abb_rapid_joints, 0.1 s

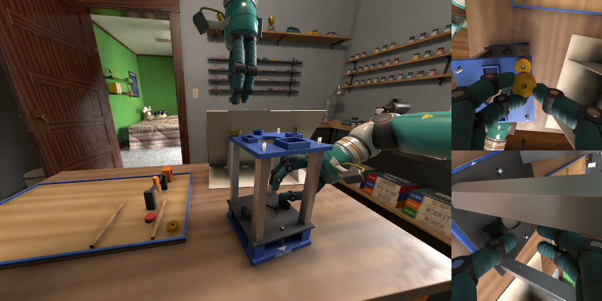R joints 72 32 -56 58 -59 71 97, 527 13 98, -23 78 -58, -17 56 81, 22, tips 0 -20 146, 12 19 146, -12 19 146. L joints 104 48 -65 82 -81 103 89, 513 117 303, 0 0 -100, 86 52 0, 10, tips 0 14 144, 12 -19 147, -12 -7 144. Torso joints 470. Base. Head 19 17. Camera 195 31 286, 90 32 -30, 33 -94 0
T_ROB_R: MoveAbsJ [72.0,32.3,-56.2,57.7,-58.8,71.0,96.6], vmax, fine, tool0;
T_ROB_R: g_MoveTo 21.6;
T_ROB_R: Set_thumb [0.0,-19.8,146.0];
T_ROB_R: Set_index [11.5,18.9,146.5];
T_ROB_R: Set_middle [-11.5,18.9,146.5];
T_ROB_L: MoveAbsJ [103.8,48.1,-65.0,82.3,-81.2,102.6,89.5], vmax, fine, tool0;
T_ROB_L: g_MoveTo 9.7;
T_ROB_L: Set_thumb [0.0,13.8,143.8];
T_ROB_L: Set_index [11.5,-19.4,147.0];
T_ROB_L: Set_middle [-11.5,-6.7,143.6];
Set_torso [470.3];
Set_base [0.0,0.0,0.0];
Set_head [19.4,17.2];

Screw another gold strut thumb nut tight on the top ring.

T_ROB_R: MoveAbsJ [72.0,32.3,-56.3,57.6,-59.0,71.0,96.6], vmax, fine, tool0;
T_ROB_R: g_MoveTo 29.8;
T_ROB_R: Set_thumb [0.0,-27.8,148.1];
T_ROB_R: Set_index [11.5,18.8,146.2];
T_ROB_R: Set_middle [-11.5,18.8,146.2];
T_ROB_L: MoveAbsJ [105.3,40.1,-67.6,72.0,-83.4,100.5,103.6], vmax, fine, tool0;
T_ROB_L: g_MoveTo 0.0;
T_ROB_L: Set_thumb [0.0,-12.9,129.0];
T_ROB_L: Set_index [11.5,15.6,128.0];
T_ROB_L: Set_middle [-11.5,1.3,140.6];
Set_base [0.0,0.1,0.0];
